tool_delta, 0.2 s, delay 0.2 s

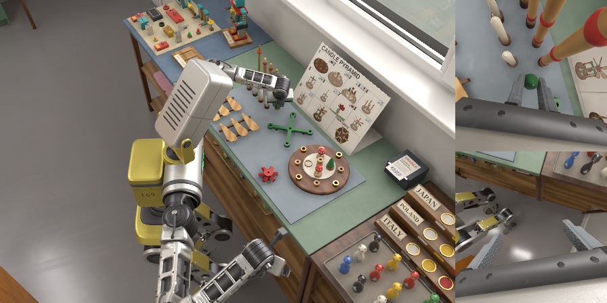R 70 1218 548, 16 94 30, 87 0 -49, 110. L 172 1443 1422, -1 91 42, 100 0 4, 23. Base. Camera 1508, -3 78 62, 100 4 0

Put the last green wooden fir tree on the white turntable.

R500500500 L446520447489500523493 B500500500
